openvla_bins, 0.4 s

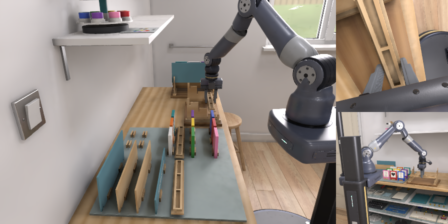R 229 -63 1364, 2 92 39, 100 1 -8, 36. Base. Camera 581, -2 -91 -40

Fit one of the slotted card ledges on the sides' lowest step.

127 129 127 128 128 128 64 128 128 128
